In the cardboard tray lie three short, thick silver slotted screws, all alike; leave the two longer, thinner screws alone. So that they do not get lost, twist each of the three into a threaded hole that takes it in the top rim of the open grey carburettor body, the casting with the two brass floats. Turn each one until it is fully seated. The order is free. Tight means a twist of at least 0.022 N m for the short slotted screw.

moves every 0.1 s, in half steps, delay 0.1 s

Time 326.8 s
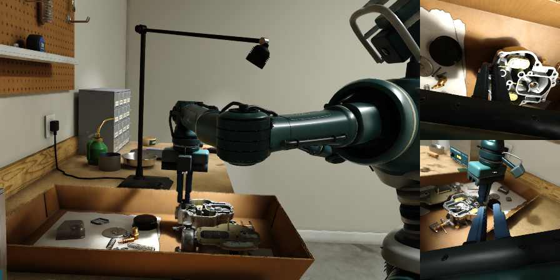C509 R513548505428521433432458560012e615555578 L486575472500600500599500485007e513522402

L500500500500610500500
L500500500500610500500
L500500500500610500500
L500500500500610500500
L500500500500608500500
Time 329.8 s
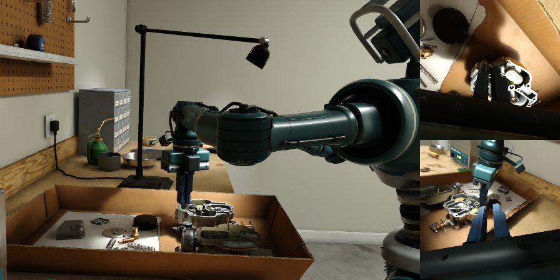C509 R513548505428521433432458560012e615555578 L486575472500600500586500551007e513522402

L500500500500454500500
L500500500500412500500
L500500500500394500500
L500500500500392502500
L500498500500392502500
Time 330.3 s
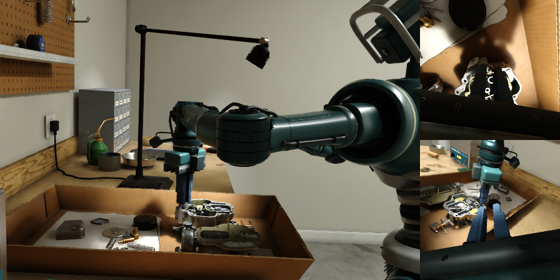C509 R513548505428521433432458560012e615555578 L486575472500600500536500593013e513523402

L500500500500390500500e500496498
L500500500500390500500
L500500500500390500500
L500500500500392500500
L500500500500392502500
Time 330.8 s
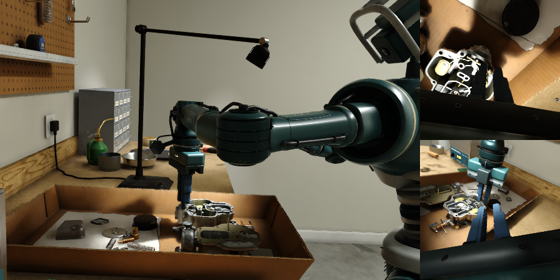C509 R513548505428521433432458560012e615555578 L486575472500600500438500578013e513523402

L500500500500390502500
L500500500502390500500
L500500500502392500500e500492498
L500500500500392500500
L500500500500392500500
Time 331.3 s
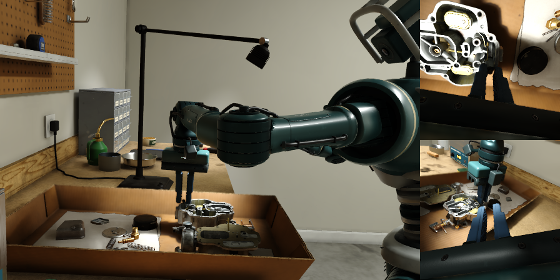C509 R513548505428521433432458560012e615555578 L486575472500600500401500486013e513522402

L500500500500390500500
L500500500500390500500
L500500500500392500500
L500500500500392500500
L500500500500390502500
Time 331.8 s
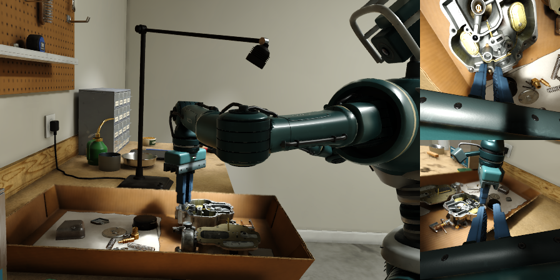C509 R513548505428521433432458560012e615555578 L486575472500600500461500408013e513523402

L500500500500390502500
L500500500502392500500
L500500500502392500500e500494498
L500500500500390500500
L500498502500392500500
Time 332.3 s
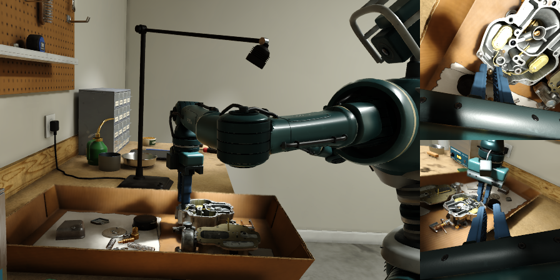C509 R513548505428521433432458560012e615555578 L486575472500600500561500420013e513523402

L500500500500392500497
L500500500500392502497
L500500500500406502497
L500502500500484500500
L500502500500566500500
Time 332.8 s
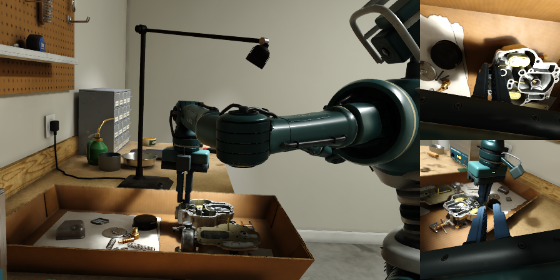C509 R513548505428521433432458560012e615555578 L486575472500600500600500498007e513523402

L500502500500602500500
L500502500500608498500e500494498
L500502500500610498500
L500502500500610500500
L500502500500608500500
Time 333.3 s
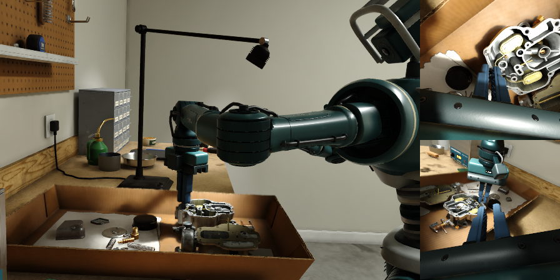C509 R513548505428521433432458560012e615555578 L486575472500600500555500416007e513523402

L500502500498608500500
L500502500498608500500
L498502500500610498500
L498502500500610498500
L500502500500608500500e500494498
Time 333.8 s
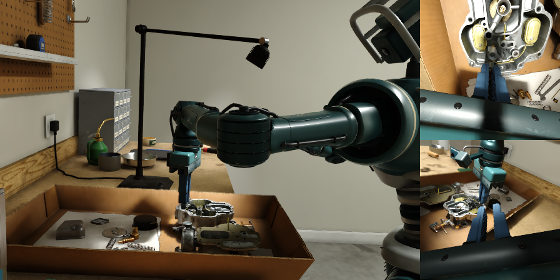C509 R513548505428521433432458560012e615555578 L486575472500600500456500410007e513523402

L500502500500608500500
L500502502500610500500
L500502502500610500500
L500502502500608500500
L500502502498608500500
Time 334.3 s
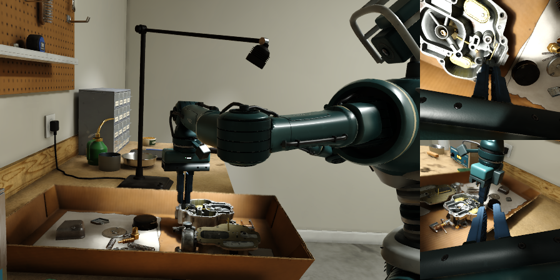C509 R513548505428521433432458560012e615555578 L486575472500600500400500493007e513523402

L500502502498610500500
L500502500500610500500
L500502500500608498500
L500502500500608498500e500494498
L500502500500610500500
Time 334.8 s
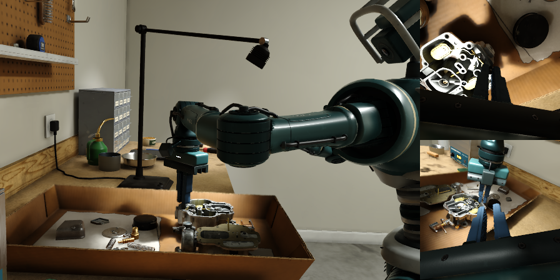C509 R513548505428521433432458560012e615555578 L486575472500600500443500582007e513523402

L502502500500610500500
L502502500500608500500
L502502500500608500500
L502502500498610500500
L502502500498610498500
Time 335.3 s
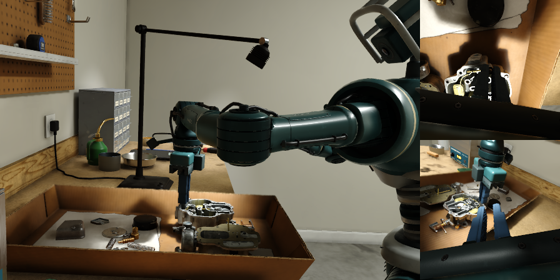C509 R513548505428521433432458560012e615555578 L486575473499600500542500591007e513523402

L500502498498602498500
L500502498500564498500
hold
L500502498500502500500
hold
